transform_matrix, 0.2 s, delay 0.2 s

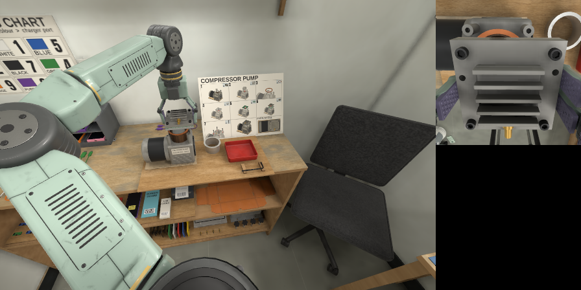R 764 20 215, 0 0 -100, -4 -100 0, 96. Base. Head -11 42. Camera 238 -16 553, 72 -15 -67, -20 -98 0
matrix: 0.999 -0.036 0.001 0.764 -0.036 -0.999 0.000 0.020 0.001 0.000 -1.000 0.215; gripper: 0.096
base: 0.000 0.000 0.000
head: -0.198 0.739

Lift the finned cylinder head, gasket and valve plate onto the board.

matrix: 0.999 -0.038 -0.001 0.685 -0.038 -0.999 -0.001 -0.049 -0.001 0.001 -1.000 0.216; gripper: 0.086
